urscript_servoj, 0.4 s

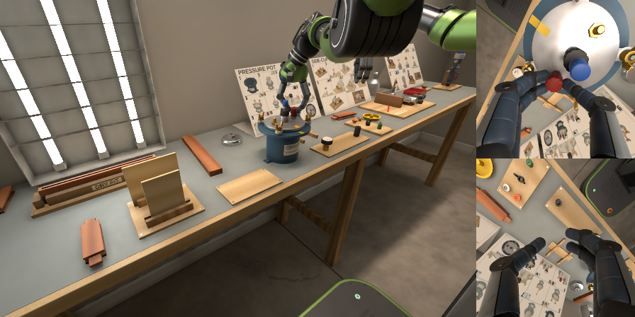R joints 11 -6 114 -20 -72 -149, 463 -334 242, 0 0 -100, -74 67 0, 30, tips 0 -24 145, 12 23 147, -12 23 146. L joints -38 15 78 -33 -82 -108, 501 -43 176, -8 -5 -100, 84 54 -9, 17, tips 0 17 146, 12 -17 147, -12 -17 147. Torso joints 835. Base. Camera -44 535 428, 73 -46 -50, -55 -83 -4
servoj([0.1950, -0.1125, 1.9861, -0.3527, -1.2639, -2.6021]) # right
rq_move(195) # right
set_thumb([0.000, -0.024, 0.145]) # right
set_index([0.012, 0.023, 0.147]) # right
set_middle([-0.012, 0.023, 0.146]) # right
servoj([-0.6561, 0.2605, 1.3655, -0.5727, -1.4269, -1.8891]) # left
rq_move(220) # left
set_thumb([0.000, 0.017, 0.146]) # left
set_index([0.012, -0.017, 0.147]) # left
set_middle([-0.012, -0.017, 0.147]) # left
set_torso([0.835])
set_base([0.000, 0.000, 0.0000])

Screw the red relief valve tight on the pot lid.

rq_move(194) # right
set_thumb([0.000, -0.024, 0.146]) # right
set_middle([-0.012, 0.023, 0.147]) # right
servoj([-0.5972, 0.1816, 1.4730, -0.2150, -1.0834, -2.7596]) # left
rq_move(251) # left
set_thumb([0.000, 0.007, 0.142]) # left
set_index([0.012, -0.009, 0.144]) # left
set_middle([-0.012, -0.008, 0.144]) # left
set_base([0.000, 0.000, 0.0001])
